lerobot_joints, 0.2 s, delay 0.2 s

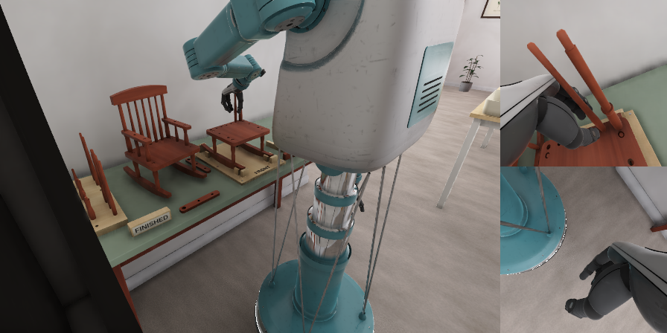R joints -9 27 -46 54 23 -31 25, 36 -299 542, -66 -6 -75, 74 7 -67, 24, tips 15 19 124, 16 74 126, 6 43 74. L joints 69 2 -93 74 26 -72 104, 535 -59 919, 8 -20 -98, -96 -26 -2, 25, tips 15 -27 124, 24 -67 126, 7 -67 125. Torso joints 394. Base. Camera -310 647 1260, 63 -60 -49, -69 -73 0
{"right_j1.pos": -9.2, "right_j2.pos": 26.6, "right_j3.pos": -45.7, "right_j4.pos": 53.6, "right_j5.pos": 23.3, "right_j6.pos": -30.7, "right_j7.pos": 24.9, "right_grip.pos": 25, "right_thumb_x.pos": 15.2, "right_thumb_y.pos": 19.4, "right_thumb_z.pos": 124.2, "right_index_x.pos": 15.5, "right_index_y.pos": 74.1, "right_index_z.pos": 125.7, "right_middle_x.pos": 6.3, "right_middle_y.pos": 43.5, "right_middle_z.pos": 74.5, "left_j1.pos": 68.6, "left_j2.pos": 2.0, "left_j3.pos": -92.7, "left_j4.pos": 73.8, "left_j5.pos": 26.0, "left_j6.pos": -72.0, "left_j7.pos": 104.0, "left_grip.pos": 26, "left_thumb_x.pos": 15.1, "left_thumb_y.pos": -26.9, "left_thumb_z.pos": 124.3, "left_index_x.pos": 23.9, "left_index_y.pos": -67.3, "left_index_z.pos": 125.7, "left_middle_x.pos": 6.5, "left_middle_y.pos": -66.8, "left_middle_z.pos": 125.3, "t1.pos": 394.4, "forward.pos": 0.0, "left.pos": 0.0, "turn_left.pos": 0.0}

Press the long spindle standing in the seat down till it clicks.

{"right_j1.pos": -9.2, "right_j2.pos": 26.7, "right_j3.pos": -45.7, "right_j4.pos": 53.7, "right_j5.pos": 23.3, "right_j6.pos": -30.8, "right_j7.pos": 24.9, "right_grip.pos": 26, "right_thumb_x.pos": 15.0, "right_thumb_y.pos": 19.0, "right_thumb_z.pos": 125.0, "right_index_x.pos": 15.5, "right_index_y.pos": 74.3, "right_index_z.pos": 125.7, "right_middle_x.pos": 6.3, "right_middle_y.pos": 43.5, "right_middle_z.pos": 75.0, "left_j1.pos": 76.4, "left_j2.pos": 3.9, "left_j3.pos": -89.5, "left_j4.pos": 80.8, "left_j5.pos": 34.6, "left_j6.pos": -83.0, "left_j7.pos": 98.9, "left_grip.pos": 26, "left_thumb_x.pos": 15.3, "left_thumb_y.pos": -26.8, "left_thumb_z.pos": 124.4, "left_index_x.pos": 23.9, "left_index_y.pos": -67.5, "left_index_z.pos": 125.8, "left_middle_x.pos": 6.7, "left_middle_y.pos": -67.2, "left_middle_z.pos": 125.2, "t1.pos": 394.2, "forward.pos": 0.0, "left.pos": -0.1, "turn_left.pos": 0.0}
